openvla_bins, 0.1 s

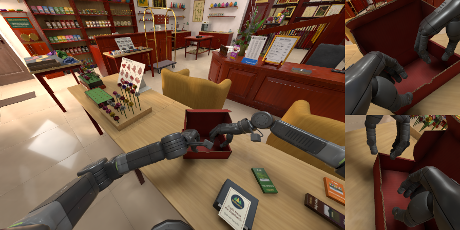R 229 144 588, -16 81 57, -86 -40 32, 28, tips 15 25 124, 21 68 125, 4 69 125, -13 69 121, -27 72 109. L 116 148 550, 39 66 64, -21 74 -64, 29, tips 15 -25 124, 21 -68 125, 4 -69 126, -13 -70 122, -28 -72 109. Base. Head 2 38. Camera 1399, 0 -77 -64

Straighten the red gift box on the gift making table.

128 128 126 125 135 139 77 128 128 128 128 128 128 128 128 128 128 128 128 128 128 128 131 135 136 127 131 128 78 128 128 128 128 128 128 128 128 128 128 128 128 128 128 128 128 128 128 128 128
